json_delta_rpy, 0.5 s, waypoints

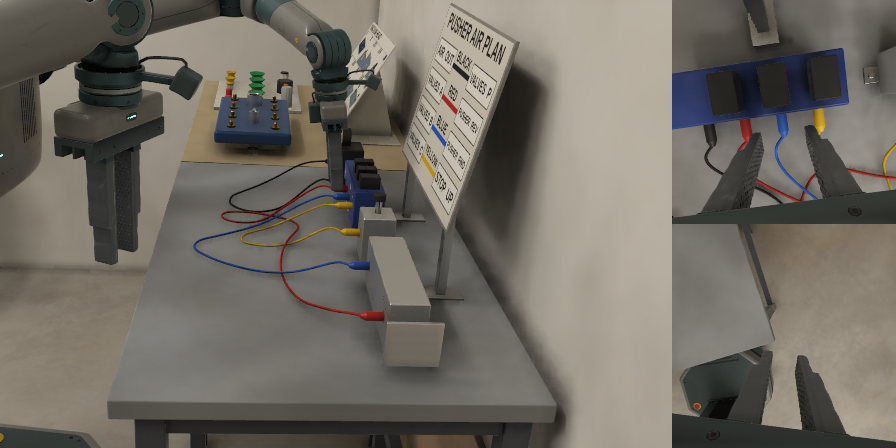R 440 -435 228, 0 0 -100, -29 -96 0, 28. L 649 275 83, 12 1 -99, 15 -99 1, 50. Base. Camera 711 -1226 604, -3 92 -38, 100 7 7

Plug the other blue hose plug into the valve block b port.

{"right": {"position": {"x": -0.3, "y": -0.2, "z": 0.0}, "rotation": {"roll": 0.0, "pitch": -0.4, "yaw": 0.4}}, "left": {"position": {"x": -88.0, "y": -12.9, "z": 94.4}, "rotation": {"roll": 0.4, "pitch": -0.2, "yaw": 0.0}, "grip": 0.70}, "base": {"forward": -0.2, "left": 0.0, "turn_left": 0.0}}
